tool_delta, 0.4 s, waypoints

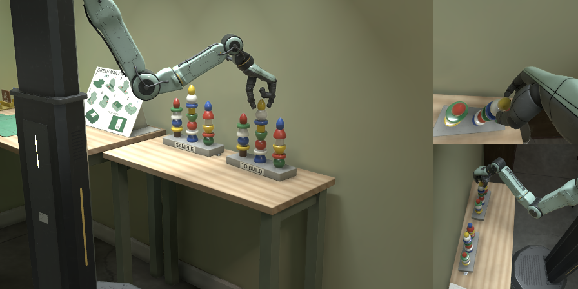R 167 476 2144, 1 100 -1, 96 0 28, 25, tips 19 25 148, 20 87 150, 8 53 89, -13 48 79. Camera 738, 0 28 96, 100 0 0

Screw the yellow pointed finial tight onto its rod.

R499501500500500431501t500500500i500500500m500499500r500500500
